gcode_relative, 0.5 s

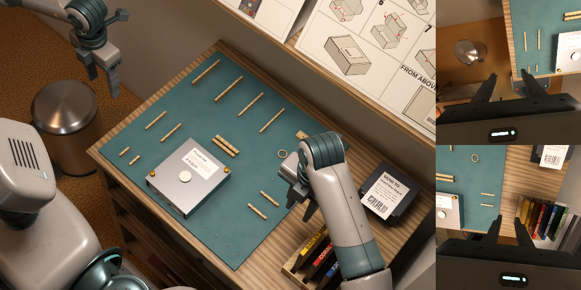R 499 -332 186, 0 0 -100, 0 -100 0, 36. L 437 249 185, 0 0 -100, 0 -100 0, 72. Base. Camera -27 -510 1331, 40 32 -86, 67 -74 3

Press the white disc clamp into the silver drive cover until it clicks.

M2
